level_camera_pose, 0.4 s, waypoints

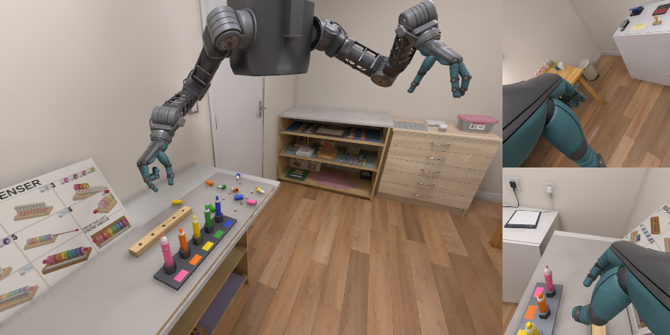R -275 341 599, 32 91 -27, -65 0 -76, 21, tips 15 22 125, 15 71 125, 6 44 74, -10 40 66. L 538 93 703, 0 100 0, -56 0 83, 96, tips 15 12 123, 21 -106 124, 4 -106 125, -13 -107 122. Base. Camera 570, -1 43 90, 100 1 0
R431585400532591473435500424021t500500500i500500500m500500500r500500500 L635523426500600500444500583096t500500500i500500500m500500500r500500500 B500500500

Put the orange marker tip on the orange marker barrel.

Rr500500499 B484530500
